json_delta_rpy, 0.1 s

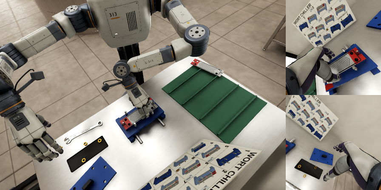R 625 -350 292, 0 0 -100, 93 37 0, 96, tips 15 -12 123, 21 106 124, 4 106 125, -13 107 122, -28 104 102. L 504 -50 103, 0 -1 -100, -93 -36 0, 70, tips 15 -4 124, 23 -89 126, 6 -90 125, -10 -40 66, -21 -38 58. Base. Camera 875 -59 745, -57 6 -82, 25 96 -10

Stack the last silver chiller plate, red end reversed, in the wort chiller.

{"left": {"position": {"x": -10.2, "y": 22.2, "z": 6.5}, "rotation": {"roll": 0.1, "pitch": 0.1, "yaw": -3.8}}}
